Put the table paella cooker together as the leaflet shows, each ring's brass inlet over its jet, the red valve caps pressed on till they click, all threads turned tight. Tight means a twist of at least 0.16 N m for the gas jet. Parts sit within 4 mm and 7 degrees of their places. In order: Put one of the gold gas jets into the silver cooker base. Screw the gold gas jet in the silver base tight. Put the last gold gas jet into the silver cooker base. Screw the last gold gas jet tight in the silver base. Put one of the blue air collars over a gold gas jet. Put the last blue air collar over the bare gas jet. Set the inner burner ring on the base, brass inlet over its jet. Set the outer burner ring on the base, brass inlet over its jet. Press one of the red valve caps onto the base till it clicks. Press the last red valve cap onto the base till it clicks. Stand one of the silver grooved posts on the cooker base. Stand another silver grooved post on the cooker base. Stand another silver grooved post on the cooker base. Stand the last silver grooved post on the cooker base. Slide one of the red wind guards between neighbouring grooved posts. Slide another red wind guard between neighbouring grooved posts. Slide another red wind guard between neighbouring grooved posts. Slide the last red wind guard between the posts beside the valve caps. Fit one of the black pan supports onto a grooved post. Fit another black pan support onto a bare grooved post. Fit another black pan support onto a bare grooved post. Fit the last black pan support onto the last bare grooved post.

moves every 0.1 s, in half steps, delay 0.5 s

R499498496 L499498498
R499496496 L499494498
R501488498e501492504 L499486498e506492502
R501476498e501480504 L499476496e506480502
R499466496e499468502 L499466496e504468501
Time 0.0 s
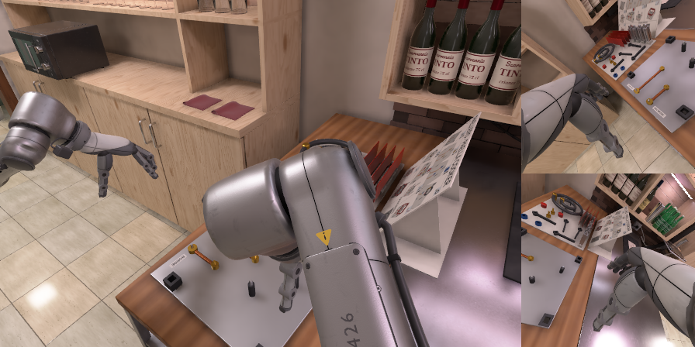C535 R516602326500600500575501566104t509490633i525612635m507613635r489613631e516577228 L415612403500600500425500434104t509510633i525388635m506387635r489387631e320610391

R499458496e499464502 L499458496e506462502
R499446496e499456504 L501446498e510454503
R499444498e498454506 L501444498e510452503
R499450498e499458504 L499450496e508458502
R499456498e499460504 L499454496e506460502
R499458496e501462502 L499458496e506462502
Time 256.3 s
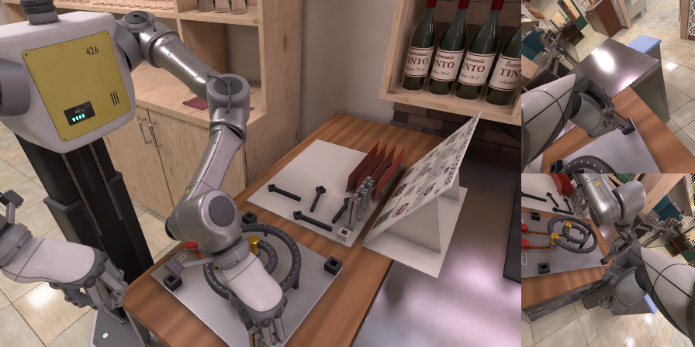C535 R429615327500600500600500505032t515527634i526576635m507575635r489543571e321538303 L493641326499600499423500564019t516468634i525432635m507432635r489453560e476575432

L499500504t498488497m500507498
Lt499494499i500503499m500503499
Lt500500499i500499500m500499500
Lt500500499
Lt500501500i500499500m500499500
Li500499500m500499500
Lt500501500i500498500m500498500
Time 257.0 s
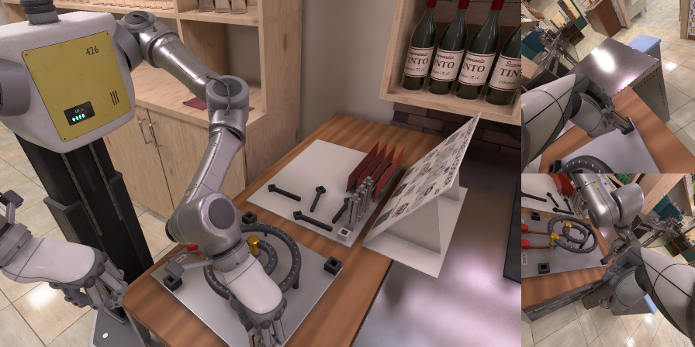C535 R429615327500600500600500505032t515527634i526576635m507575635r489543571e321538303 L493642326500600499423500564019t516468634i525432635m507433635r489453560e475576432

Lt499505500i500494500m500494500r500501502
Lt499506500i500494500m500493500r500502505
Lt499504500i500495500r500503507
Lr500502507
Lr500501505
Lr500500503
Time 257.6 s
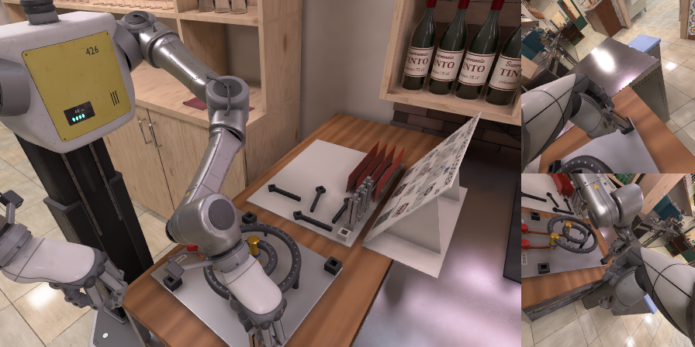C535 R429615327500600500600500505032t515527634i526576635m507575635r489543571e321538303 L493642326499600499423500564025t515470634i525429635m507430635r489453560e475576432

L499480504r500500502
L499458504
L510440517e524462511
L522436540500498500500
L546450571
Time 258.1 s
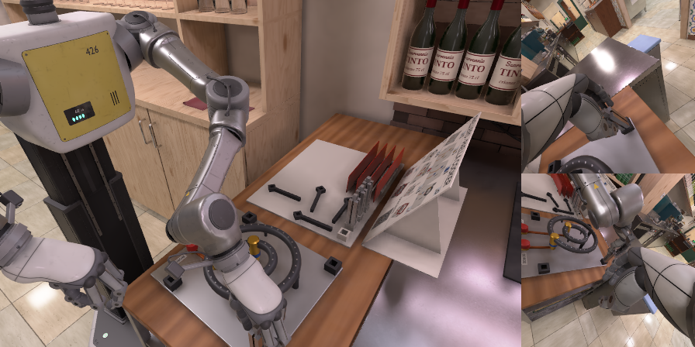C535 R429615327500600500600500505032t515527634i526576635m507575635r489543571e321538303 L493642326499600499423500564036t514475634i525423635m507423636r489457570e475576432

L563478599502498501500
L575496615502498501500e564498597
L579502618502496501500e556496601
L577504617e550494604
L575504615e541494603
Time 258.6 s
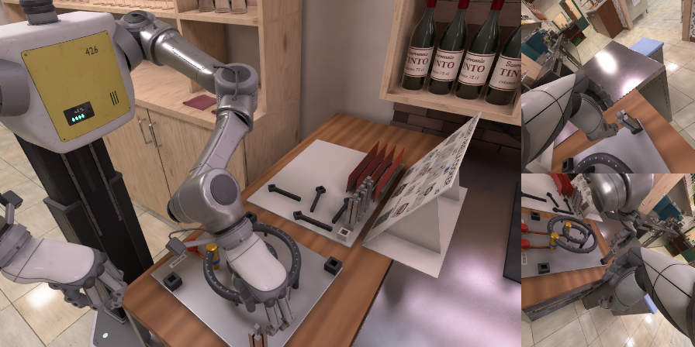C535 R429615326501600500600499505032t515527634i526576635m507575635r489543571e321538303 L496630330500600498423501563036t514475634i525423635m507423636r489456571e481570436

L575504617502498501500e534496601
L577502617502496501500e527492603
L577502617e521490602
L577502616e515490594
L577502616502496501500e509486594
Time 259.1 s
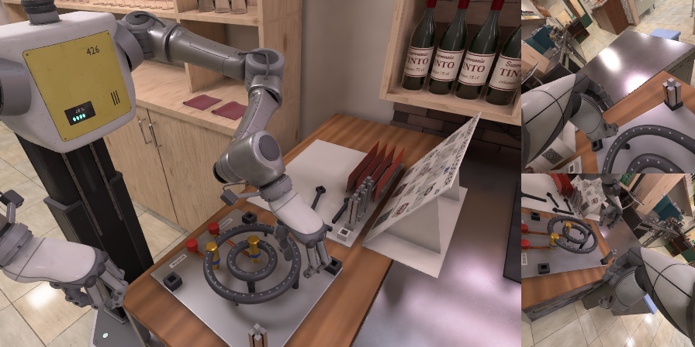C535 R429615327500600500600500505032t515527634i526576635m507575635r489543571e321538303 L515630358501600499421501562036t514475634i525423635m507423636r489456571e496568462

L575502615e504484588
L572502612e502484582
L570500605500498500500e498484572
L559502592500496500500
L546504571
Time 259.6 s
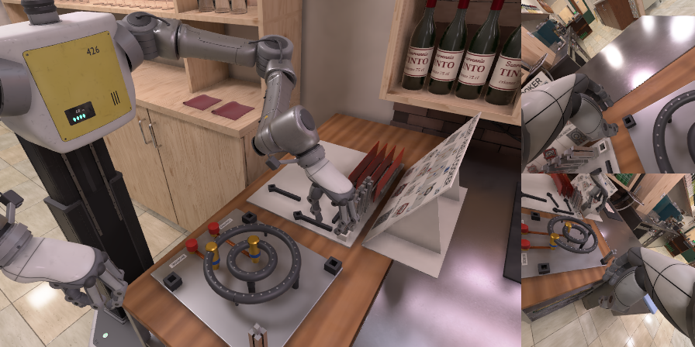C535 R429615327500600500600500505032t515527634i526576635m507575635r489543571e321538303 L535631387501600500420501560036t514475634i525423635m507423636r489456571e503566489

L528508547
L518508526
L507508512
L501506504
L498504501
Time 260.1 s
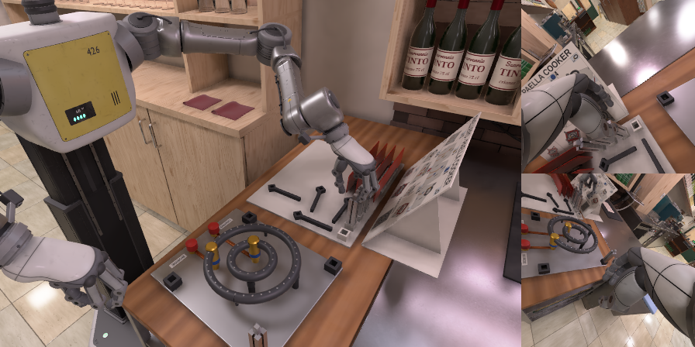C535 R429615327500600500600500505032t515527634i526576635m507575635r489543571e321538303 L552631413500600500418500558036t514475634i525423635m507423636r489456571e503562510

hold
hold
hold
hold
hold
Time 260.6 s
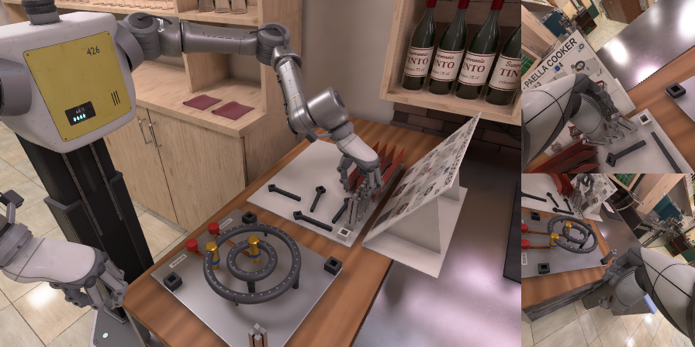C535 R429615327500600500600500505032t515527634i526576635m507575635r489543571e321538303 L556634418500600500418500558036t514475634i525423635m507423636r489456571e502562514

hold
L498498501
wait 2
L499514502
L500528500
L499536502
L501530502
L499524504
L498514501
L498508501
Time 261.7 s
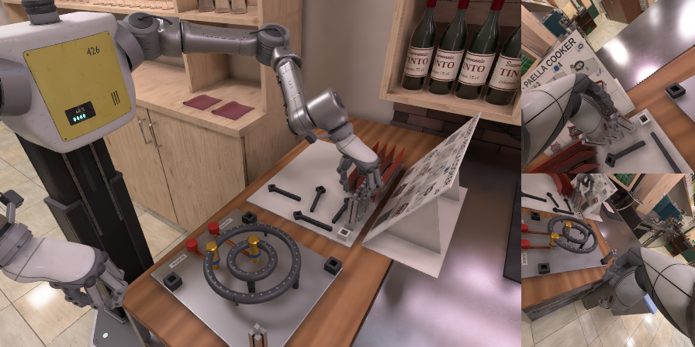C535 R429615327500600500600500505032t515527634i526576635m507575635r489543571e321538303 L556635418501600500418500558036t514475634i525423635m507423636r489456571e502563514

L499504502
hold
hold
hold
Lt500497500i500503500m500504500
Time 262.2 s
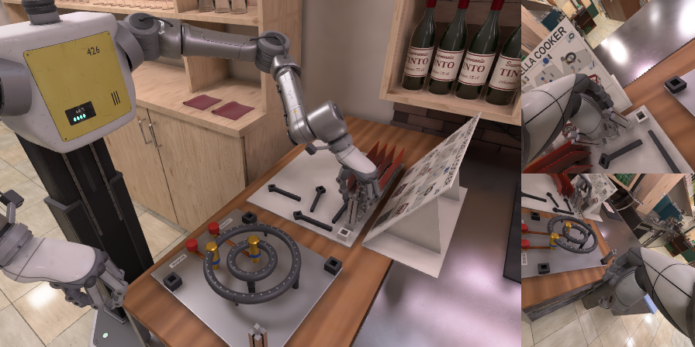C535 R429615327500600500600500505032t515527634i526576635m507575635r489543571e321538303 L556642418500600500418500558036t514475634i525423635m507423636r489456571e502568512

Lt501496500i500505500m500505500
Lm500505500
Lt500497501i500505500m500506500
Lt500497501i500505500m500506500
Lt501496500i500505500m500506500
Lt501494500i500505500m500503500
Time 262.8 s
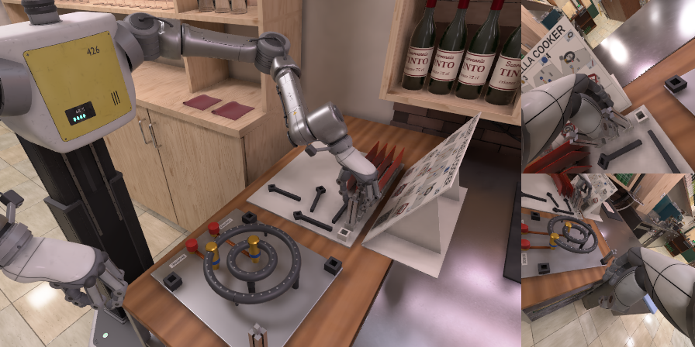C535 R429615327500600500600500505032t515527634i526576635m507575635r489543571e321538303 L556643417500600500418500558033t515474634i525425635m507425636r489456571e502569512

Lt500499499i500505500m500500499
Lt501493498i500502499m500504498
Lt501487496i499505498m499507497r500500497
Lt502481495i499506497m499509497
Lt502483496i499507498r500500497
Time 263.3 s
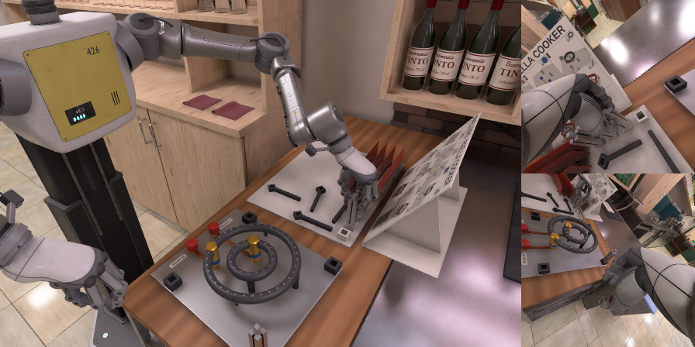C535 R429615327500600500600500505032t515527634i526576635m507575635r489543571e321538303 L556643417500600500418500558022t515470635i525432636m507433636r489456571e502569512

Lt501483496r500500497
Lt501484496r500500497
Lt501484495i499508497r500500497
Lt501484495r500499497
Lt501484495r500499497
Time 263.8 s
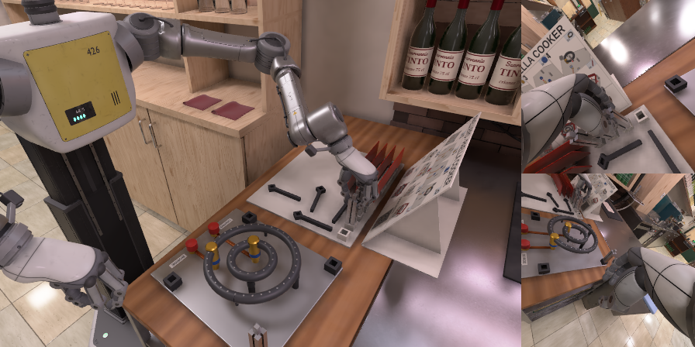C535 R429615327500600500600500505032t515527634i526576635m507575635r489543571e321538303 L556643417500600500418500558019t515468634i526433635m507433635r489456569e502569512

L497486503t501484496r500499497
L497466503t501484496e504476501
L491450489500502500500t501484496r500499498e506468493
L479446463t501484495e507474475
L461460431500504500500t501484495r500498499e508490448
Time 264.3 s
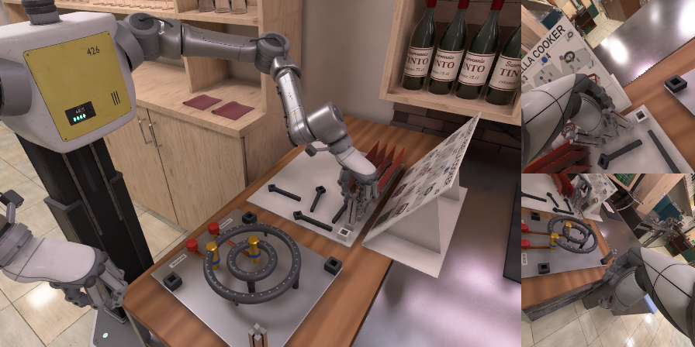C535 R429615327500600500600500505032t515527634i526576635m507575635r489543571e321538303 L556643418500600500418500558019t515468634i526433635m507433636r489456564e502569512

L449476402500504500500t501484495e508504421
L441492387500506500500t501484495e505508408
L441494387t501484495
L446496404500504500500t501484495
L457496425500504500500t501484496
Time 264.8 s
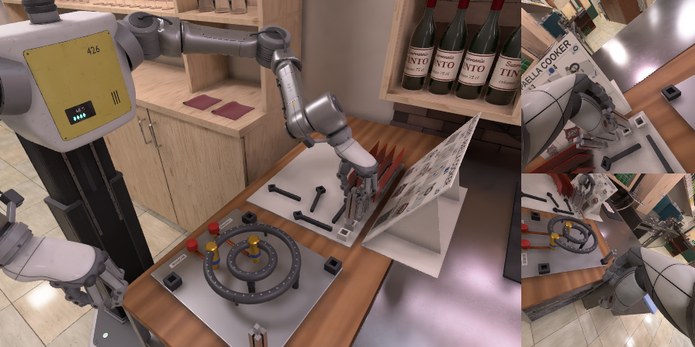C535 R429615327500600500600500505032t515527634i526576635m507575635r489543571e321538303 L553634413501600500419500558019t515468634i526433635m507433636r489454560e503564511

L472502453t501484496
L482506474t501484496
L493508490t501484495
L496506499t501484495
Lt501484495
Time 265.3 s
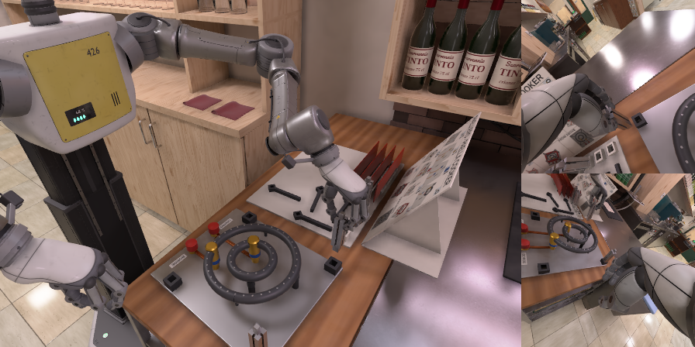C535 R429615326500600500600500505032t515527634i526576635m507575635r489543571e321538303 L540633386500600500421500562019t515468634i526433635m507433636r489453560e503566491

L497500503t501484495
Lt501484495
Lt500484496
Lt500484496
Lt500484496
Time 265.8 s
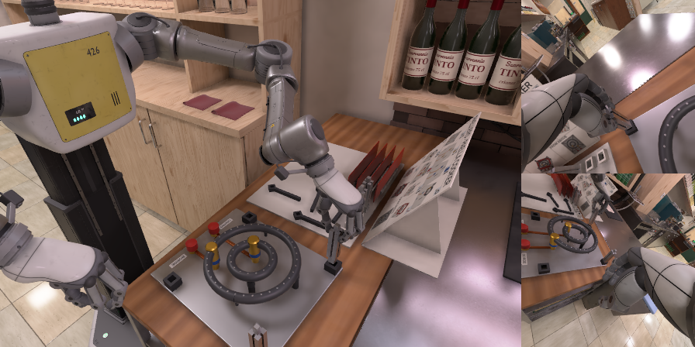C535 R429615327500600500600500505032t515527634i526576635m507575635r489543571e321538303 L537634380500600500422500562019t515469634i526434635m507433636r489453560e502568484

Lt500484495
Lt500484495
Lt500484495
Lt500484495
Lt500484496
L501498504t500484496
Lt500484496
